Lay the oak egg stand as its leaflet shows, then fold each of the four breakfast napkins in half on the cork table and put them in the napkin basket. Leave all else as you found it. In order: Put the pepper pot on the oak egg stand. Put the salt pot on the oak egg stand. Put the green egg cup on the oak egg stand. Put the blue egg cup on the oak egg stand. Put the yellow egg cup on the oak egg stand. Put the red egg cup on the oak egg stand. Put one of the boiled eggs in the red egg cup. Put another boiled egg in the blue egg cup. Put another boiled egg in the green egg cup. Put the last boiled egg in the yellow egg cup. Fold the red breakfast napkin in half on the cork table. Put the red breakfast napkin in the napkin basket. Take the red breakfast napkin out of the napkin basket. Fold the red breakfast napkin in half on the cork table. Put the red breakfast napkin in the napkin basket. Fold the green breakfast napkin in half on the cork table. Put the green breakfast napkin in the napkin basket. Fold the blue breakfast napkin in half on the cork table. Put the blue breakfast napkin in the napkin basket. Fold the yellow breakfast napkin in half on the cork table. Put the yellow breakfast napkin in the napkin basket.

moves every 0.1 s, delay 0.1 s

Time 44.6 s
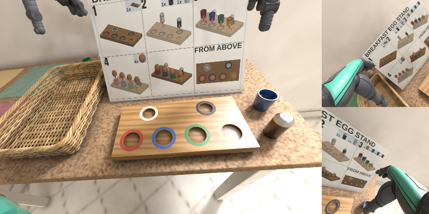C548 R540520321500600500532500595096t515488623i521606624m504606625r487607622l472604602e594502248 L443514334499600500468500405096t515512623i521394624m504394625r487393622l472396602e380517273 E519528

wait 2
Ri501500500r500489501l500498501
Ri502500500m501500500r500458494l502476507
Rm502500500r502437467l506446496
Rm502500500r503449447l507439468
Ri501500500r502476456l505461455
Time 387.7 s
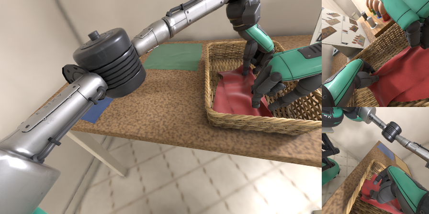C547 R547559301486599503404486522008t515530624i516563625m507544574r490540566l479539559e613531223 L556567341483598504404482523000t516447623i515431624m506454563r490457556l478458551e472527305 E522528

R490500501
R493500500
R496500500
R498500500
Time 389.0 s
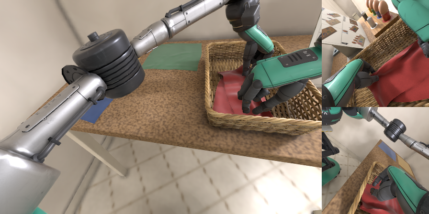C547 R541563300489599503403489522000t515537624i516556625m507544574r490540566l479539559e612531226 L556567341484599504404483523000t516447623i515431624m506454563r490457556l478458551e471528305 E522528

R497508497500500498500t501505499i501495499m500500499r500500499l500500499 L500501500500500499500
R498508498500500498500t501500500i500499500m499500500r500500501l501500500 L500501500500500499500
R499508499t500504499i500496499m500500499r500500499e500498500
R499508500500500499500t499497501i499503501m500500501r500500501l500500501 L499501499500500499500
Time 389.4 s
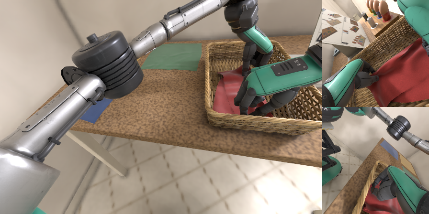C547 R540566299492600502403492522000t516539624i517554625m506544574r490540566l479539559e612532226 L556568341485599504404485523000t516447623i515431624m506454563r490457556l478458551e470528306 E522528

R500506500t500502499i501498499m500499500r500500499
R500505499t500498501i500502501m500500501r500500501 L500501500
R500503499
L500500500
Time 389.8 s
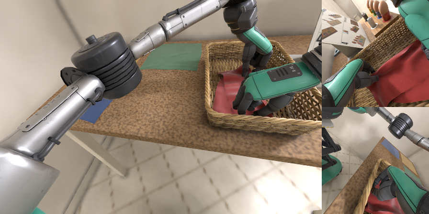C547 R540568299493600502403492523000t515540624i517555625m506543574r490540566l478539560e612532226 L556568341486599504404486523000t516447623i515431624m506454563r490457556l478458551e469529306 E522528

R500502500
Rt500497501
hold
Rt500496501
hold
hold
Rt500495501 L500501500
L500502500
L500502500
hold
Rt500495502
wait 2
Rt500494502
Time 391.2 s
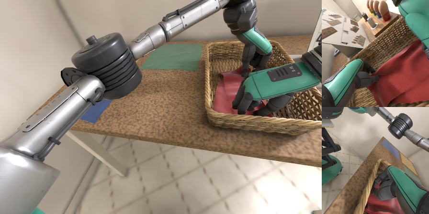C547 R540568299493600502403492523000t515539624i516556626m506544574r490540566l478539560e613532226 L557569341486599504404486523000t516447623i515431624m506454563r490457556l478458551e469529306 E522528

Rt500494501
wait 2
Rt500494501
R501503500
R500503500
R499503500
R498503501
R496503501
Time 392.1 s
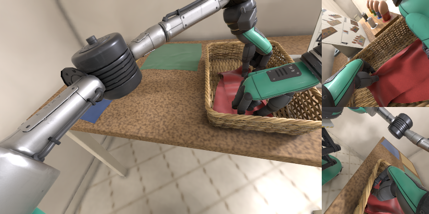C547 R540568299493600502403492523000t515537624i516556626m506544574r490540566l478539560e612532227 L556569341486599504404486523000t516447623i515431624m506454563r490457556l478458551e469529306 E522528

R493503502
R491504502
R491504503t500500501
R490504503t500502501
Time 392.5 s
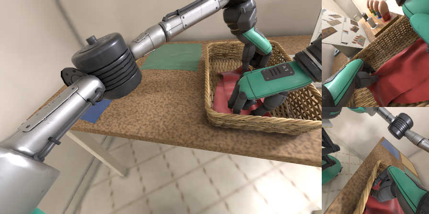C547 R537568300493600502403493523002t515532625i516556626m506544574r490540566l478539560e612532229 L556569341486599504404486523000t516447623i515432624m506454563r490457556l478458551e469529306 E522528

R490504503t500503500
R490505502t500505499
R490505502t500505499
R490504503500500502500t501504499
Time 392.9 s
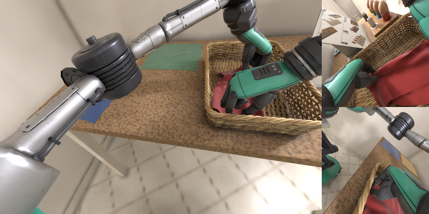C547 R533568301493600502403493523001t514534626i516556626m506544574r490540566l478539560e610532232 L556569341486599504404486523000t516447623i515432624m506454563r490457556l478458551e469529306 E522528

R491504503t501503499
R491504502t501503499
R492503502
R494503502
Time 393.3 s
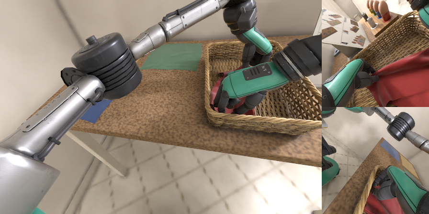C547 R529568302492600502403492522000t514539624i516556626m506544574r490540566l478539560e609532234 L556569341486599504404486523000t516447623i515432624m506454563r490457556l478458551e469529306 E522528

R496503501t501500500
hold
Rt501499500
hold
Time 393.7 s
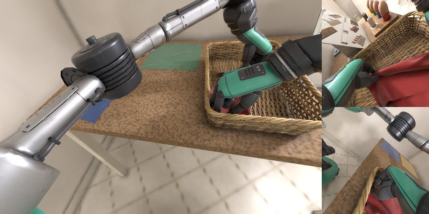C547 R528568302492600503403491522000t514539624i516556626m506544574r490540566l478539560e608532235 L556569341486599504404486523000t516447623i515432624m506454563r490457556l478458551e469529306 E522528

Rt502498500
R500502500t502496500i499503500 Lt500494497i501506499
R500499500t502494501i499504500 Lt499502500i500504500m500501501r500501502l500501501
R501495500t502493501e500494500 L500500500t500512501i500501500m500502506r500502506l501501503
R502489501t501494501 L500499500t499527502i500499501m500502509l501503506
R502485501500500499500t499499500 L499498500t499525501i500497501m500501505l501502507
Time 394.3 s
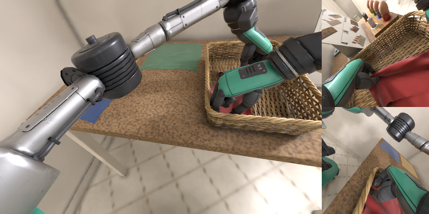C547 R528567302492600502403491522003t516533624i516559626m506544574r490540566l478539560e608531235 L556568341486599503404486523000t516454624i515433624m506456567r490459560l478459553e469529306 E522528

R502482501t499501500 L500497500t499518500m500500502r500500502
R502480502499500499500t499502500 L502498499m500500502r500500502
R501480502499500499500 L503498499
R501480502499500498500 L503496499500500499500r500500502l500500501e502495500
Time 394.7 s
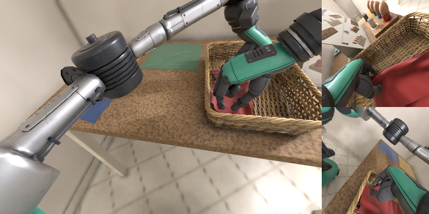C547 R529560303493600502403493522003t515533624i516560626m506544574r490540566l478539560e608528236 L557568341486599504404486523017t515475624i515430626m506457571r490459563l479461559e470529306 E522528

R500479503500500497500 L502485500499500496500m500500502r500500502e497492501
R499479504500500497500 L499474501498500493500
R498480503499500497500 L492470503498500494500
R496481504e493486507 L486472506499500495500r500500501
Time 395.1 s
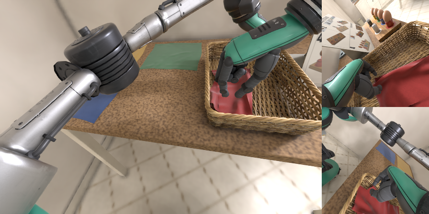C547 R529550304497600501403497522003t515534625i516560626m506544574r490540566l478539560e606524238 L557560341493600502403492523018t515476624i515429626m506457574r490459565l478461560e469526306 E522528

R493482505500500498500e491486509 L484473507499500496500
R489484506500500498500 L482474507499500497500
R485489507 L480475508499500498500
R483492507 L479477508499500498500
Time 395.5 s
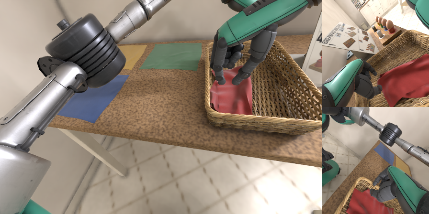C547 R525543307499600500403499522003t515534625i516560626m506544574r490540566l478539560e602518242 L550548345498600501403498523018t515476624i515429626m506457574r490460566l478461560e462522308 E522528

R482495507 L476482508
R481496506 L473488509500500499500
R480497506 L471492509
R480496507e486492511 L469495509e477498503
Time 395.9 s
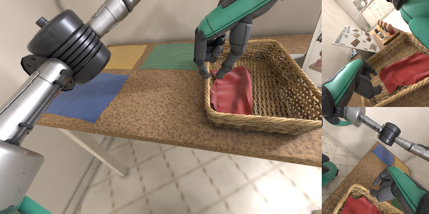C547 R519541309500600500403500522003t515534625i516560626m506544574r490540566l478539560e597517248 L541542348500600500403500523018t515476624i515429626m506457574r490460566l478461560e455521310 E522528

R481496507 L469496509
R481496506 L469495508
R481498506 L470496508
R481497507 L470496509
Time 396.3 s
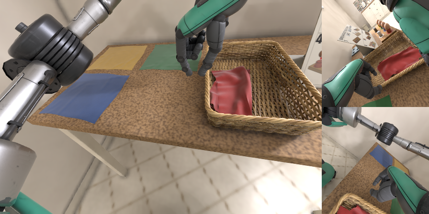C547 R509540313499600500403500522003t515534625i516560626m506544574r490540566l478539560e591514253 L526540353500600500403500523018t515476624i515429626m506457574r490460566l478461560e445521311 E522528

R483497506 L473496508
R486497505 L477496506
R490497503 L484497504
R493498502 L489498503
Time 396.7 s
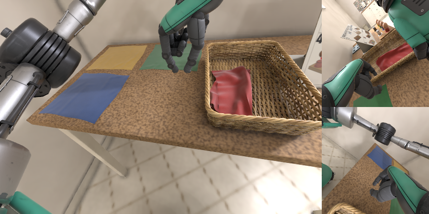C547 R502538316499600500403499522003t515534625i516560626m506544574r490540566l478539560e585513257 L515538356500600500403500523018t515476624i515429626m506457574r490460566l478461560e438522311 E522528

R496499501 L494499502
hold
hold
hold
R504500498t500495500i500505500 L504500498t500506500i500494500
